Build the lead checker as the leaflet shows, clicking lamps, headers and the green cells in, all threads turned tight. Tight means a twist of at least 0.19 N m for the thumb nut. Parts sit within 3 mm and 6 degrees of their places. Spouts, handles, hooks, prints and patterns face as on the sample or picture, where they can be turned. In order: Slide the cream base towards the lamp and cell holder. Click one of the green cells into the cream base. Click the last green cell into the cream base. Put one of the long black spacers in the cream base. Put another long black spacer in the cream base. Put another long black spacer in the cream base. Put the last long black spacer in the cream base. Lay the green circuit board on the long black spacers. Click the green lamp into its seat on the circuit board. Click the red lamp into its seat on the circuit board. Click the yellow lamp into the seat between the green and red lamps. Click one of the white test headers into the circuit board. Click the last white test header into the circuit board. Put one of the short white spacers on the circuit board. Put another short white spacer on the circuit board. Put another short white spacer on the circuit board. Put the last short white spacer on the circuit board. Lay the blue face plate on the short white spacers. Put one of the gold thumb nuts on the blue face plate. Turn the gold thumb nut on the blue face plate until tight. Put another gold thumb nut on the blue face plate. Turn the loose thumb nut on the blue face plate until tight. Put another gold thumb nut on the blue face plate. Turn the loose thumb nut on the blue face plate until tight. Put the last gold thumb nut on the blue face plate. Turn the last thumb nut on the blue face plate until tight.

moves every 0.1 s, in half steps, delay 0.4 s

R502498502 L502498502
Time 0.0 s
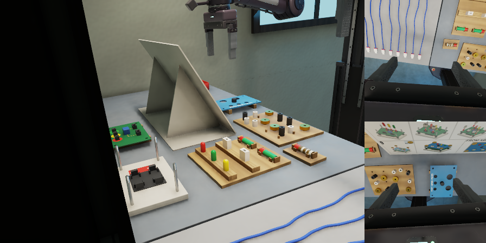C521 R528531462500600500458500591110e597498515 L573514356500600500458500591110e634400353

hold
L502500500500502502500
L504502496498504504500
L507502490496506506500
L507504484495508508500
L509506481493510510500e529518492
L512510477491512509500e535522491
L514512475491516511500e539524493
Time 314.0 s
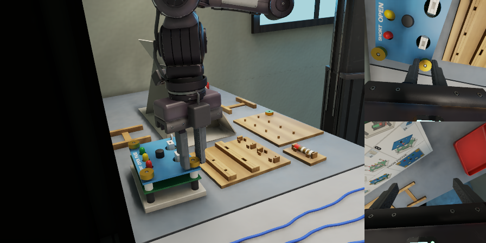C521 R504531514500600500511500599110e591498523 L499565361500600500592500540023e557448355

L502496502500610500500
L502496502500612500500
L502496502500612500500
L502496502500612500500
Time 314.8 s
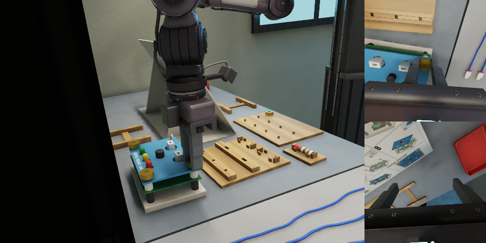C521 R504531514500600500511500599110e591498523 L499565361500600500530500405024e554444355

hold
hold
hold
hold
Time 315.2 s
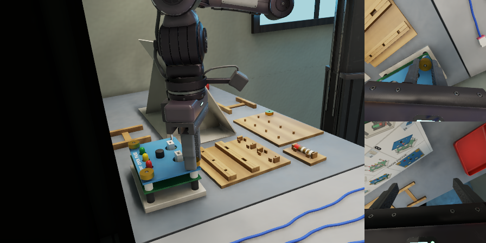C521 R504531514500600500511500599110e591498523 L499565361500600500469500405023e553443355

L502496504
hold
hold
L502494504500530500500
L502494504500554500500
L502496504500542500500
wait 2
L504496502500502500510
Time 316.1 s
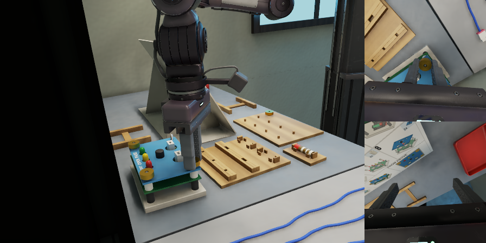C521 R504531514500600500511500599110e591498523 L499565361500600500457500410024e553443355

L504496502500502500507
hold
hold
L504494500
L502484500500504500505
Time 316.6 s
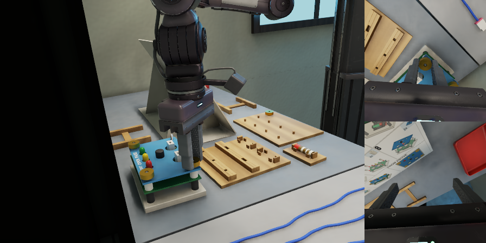C521 R504531514500600500511500599110e591498523 L499565361500600500446500416024e552443355

L506470504498506498500
L522460526494504496500
L540458551495498492500
L553460576495476492500
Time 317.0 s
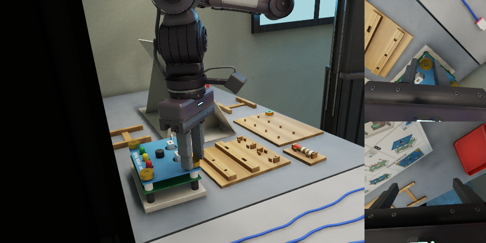C521 R505531514500600500511500599110e591498523 L499564362500600500446500416031e553442355

L561464595496448494500
L565474605498430494500e500494498
L562480609500418496500
L558488611500410500500
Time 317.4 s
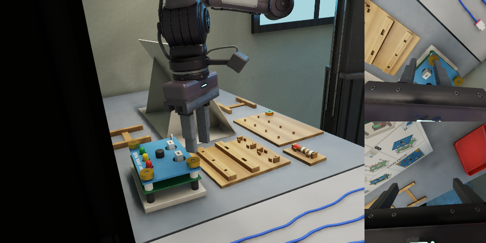C521 R504531514500600500511500599110e591498523 L503557367504600497444500417036e555439353

L558494611500406500500
L556498612500406502500
L556502612498408502500
L556508612498412502500
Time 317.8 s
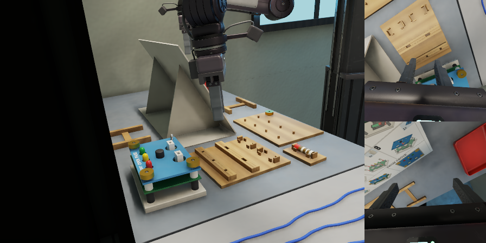C521 R504531514500600500511500599110e591498523 L518550392509600500498500400036e557438352

L558514609498420504500
L565520603498432504500
L569526599496446504500e464572558
L576534592496470502500e465574568
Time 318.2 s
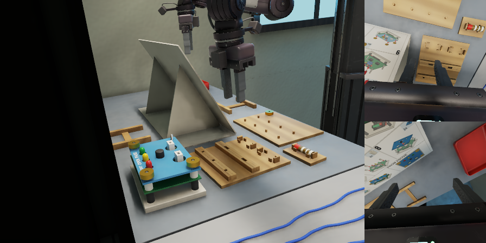C521 R505531514500600500511500599110e591498523 L529550413506600504557499418036e554443354

L578540584496496502500
L577546570496530502500
L570548557496558502500
L549538538498558502500
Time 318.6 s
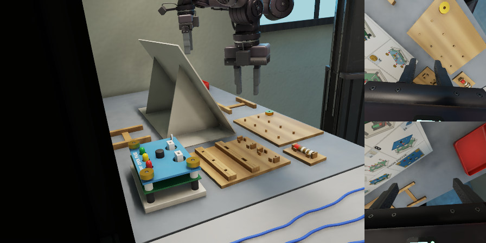C521 R504531514500600500511500599110e591498523 L543555436502600503590500456036e547457364

L529522520500542502500
L514510507500522500500
hold
hold
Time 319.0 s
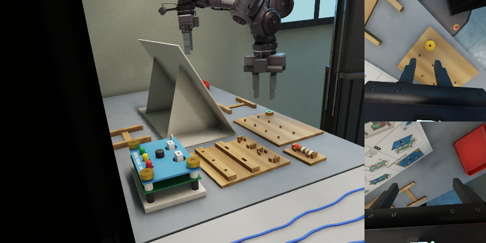C521 R505531514500600500511500599110e591498523 L559565452501600500580500440036e543472380

hold
hold
hold
hold
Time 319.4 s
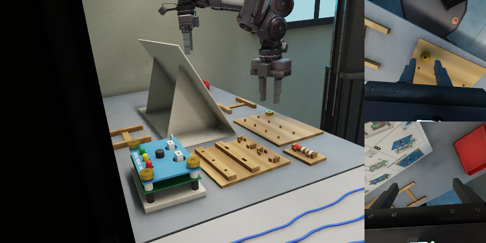C521 R504531514500600500511500599110e591498523 L563568454500600499567499425036e542474384

L500500500
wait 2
L502500500
hold
L502510500
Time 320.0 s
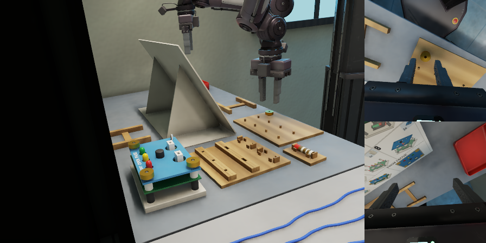C521 R504531514500600500511500599110e591498523 L563568454500600500567500426036e542474384

L502530500e495502508
L504544500500500502496e495504510
L502546500
L502534500
hold
L504502500
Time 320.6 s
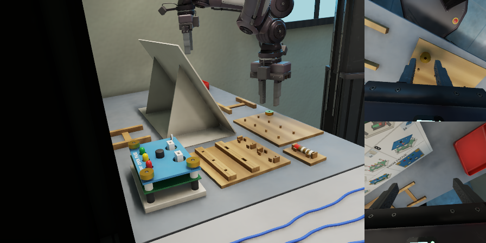C521 R505531514500600500511500599110e591498523 L563572454500600499567499426036e542474385

L502498500502500500500
L502498500502500500468
L502500500500500500500
L502500500
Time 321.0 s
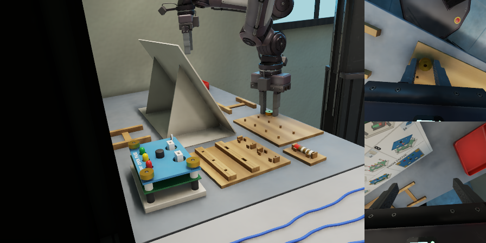C521 R504531514500600500511500599110e591498523 L563579454500600499567500426032e542476386

hold
hold
hold
L502474500
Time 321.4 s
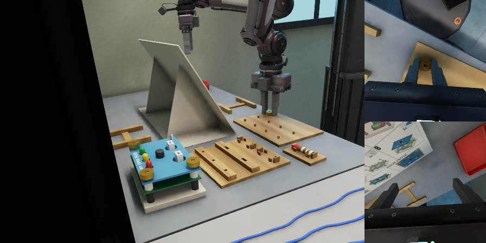C521 R504531514500600500511500599110e591498523 L563579454500600500567500426023e542475386

L500452500
L498448496
L491456489500494500500
L471468462500470498500
L449480434500446498500
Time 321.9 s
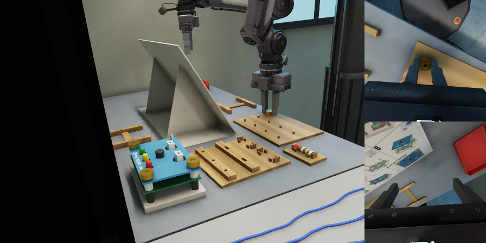C521 R504532514500600500511500599110e591498523 L563577454500600500567500426023e542475385

L434488411500426500500e530440420
L425490400500414500500e536434422
L423490396500412500500e539436433
L425488396500412502500e538442445
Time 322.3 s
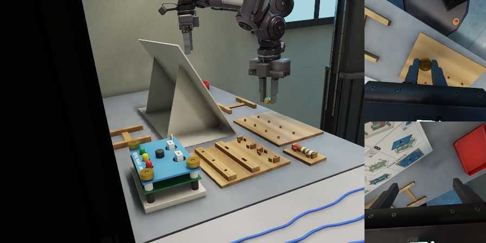C521 R505531514500600500511500599110e591498523 L560567450500600500574500433023e543471378

L425488398500412502500
L423488400498412500500
L421486402498412500500
L415486406498410500500
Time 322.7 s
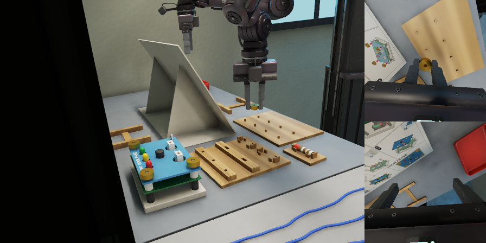C521 R504531514500600500511500599110e591498523 L543565429501600501599500488023e551457362

L406486417498408500500
L397486434500406500500
L388490462500406500500e458520527
L388494490500412500500e443528540
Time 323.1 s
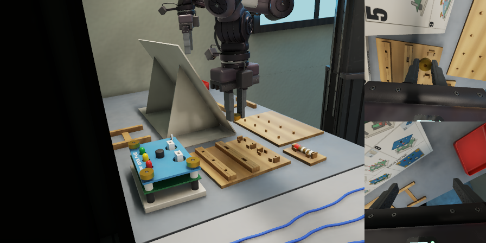C521 R504531514500600500511500599110e591498523 L526562406500600500584500553023e557447354

L411496510498434502500
L443500516498460502500
L473500512498480502500
hold
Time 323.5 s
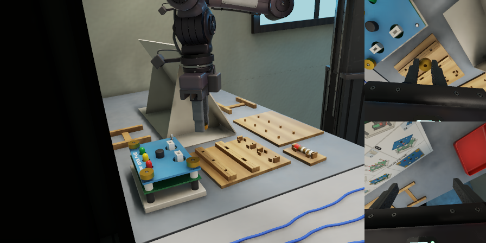C521 R504531514500600500511500599110e591498523 L503560391500600501529499596023e553448356

L504498500
hold
hold
L502502502502500500500
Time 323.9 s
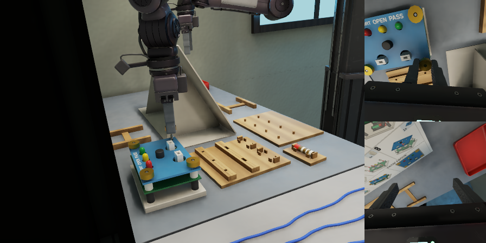C521 R504532514500600500511500599110e591498523 L488560394500600500493500600023e545453363

L502504500
L502508498500502500500
L502510500
L504514502500500500500
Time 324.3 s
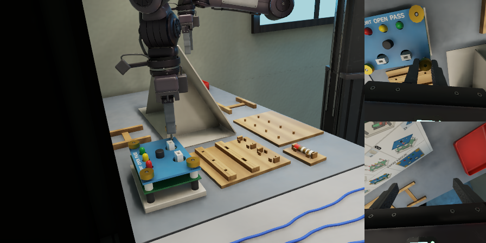C521 R505531514500600500511500599110e591498523 L488560393500600500493500600023e545453363

L504518502
L504520502
hold
hold
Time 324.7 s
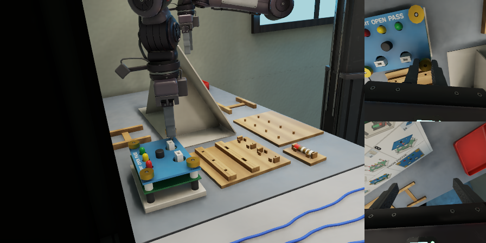C521 R505531514500600500511500599110e591498523 L488562393500600500494500600023e545453364

hold
L502502500500548500500
L502502500500598500500
L502502500500614500500
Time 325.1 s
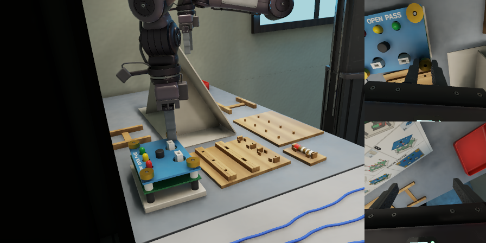C521 R504531514500600500511500599110e591498523 L488564393500600501494499600023e544455365

L502502500500614500500
L502502502500616502500e484484505
L502502502500618502500
L502502502500616500500
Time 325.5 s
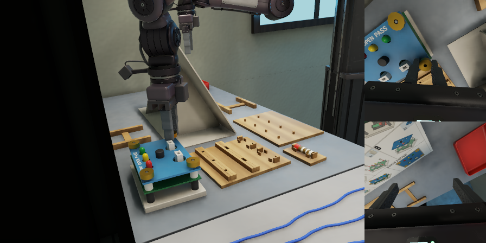C521 R505531514500600500511500599110e591498523 L488564393500600501539499592023e543454365

L504502502500616500500
L504502502500616502500
L504502502500616500500e483484507
L504502502500618500500
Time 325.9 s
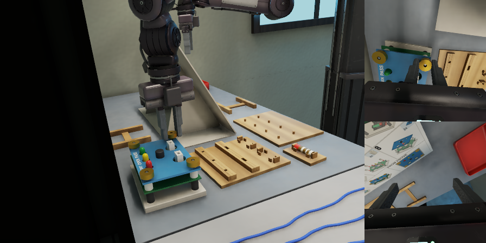C521 R505531514500600500511500599110e591498523 L488564393500600501596500529023e541450365

L504502502500618500500
L504502502500616500500
L504502502500616500500
L504502502500616500500e481482511
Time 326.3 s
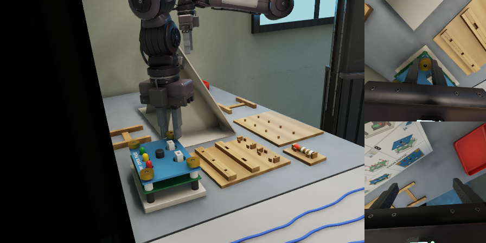C521 R505531514500600500511500599110e591498523 L488564393500600500584500445023e538447366

L504502500502616500500
L504502500502616500500
L504500500500616500500
L504500500500618500500
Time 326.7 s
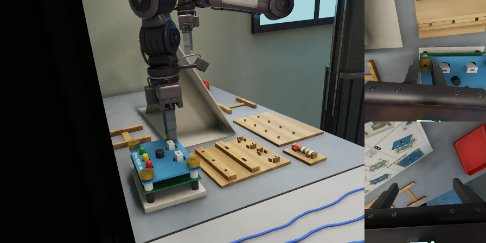C521 R505531514500600500511500599110e591498523 L488564393500600500511500401023e536444367

L504500500500616500510e491494507
L504500500500616500504e498500504
L504500500502608500508
L504500500500566500500
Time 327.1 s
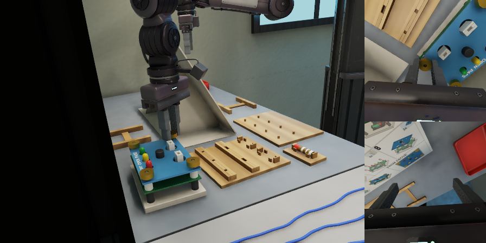C521 R504531514500600500511500599110e591498523 L488564393500600500431501428023e532440368

L504500498500522500500
hold
L502498502500492500500
L502498504500450500500
